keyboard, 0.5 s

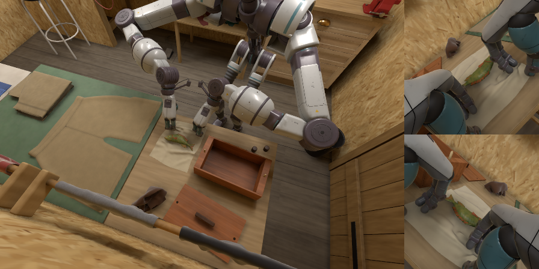R -136 869 550, 0 100 0, -9 0 -100, 24, tips 21 35 154, 30 78 155, 6 79 155. L 14 869 515, 0 100 1, 51 -1 86, 23, tips 22 -36 153, 30 -79 155, 6 -79 155. Camera 1690, 2 88 48, 100 -2 0

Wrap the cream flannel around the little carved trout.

R> x21 thumb 1 8 0 index 0 -10 0 middle 0 -8 0 L> x16 thumb 0 -4 0 index 0 9 0 middle 0 10 0
